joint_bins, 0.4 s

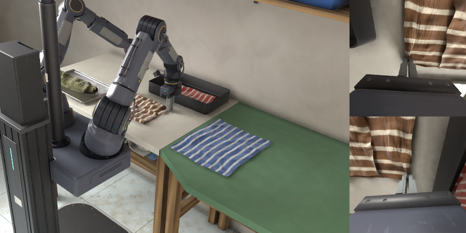R joints -27 48 -20 89 -6 50 -82, 507 -102 13, -2 0 -100, 99 15 -2, 6. L joints 2 43 17 94 -39 56 -54, 495 144 13, -2 0 -100, -100 -1 2, 4. Torso joints 418. Base. Camera -825 -1169 919, 69 54 -49, 64 -77 7

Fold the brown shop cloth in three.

126 128 127 128 127 128 129 0 128 128 128 128 128 128 128 14 128 128 128 128
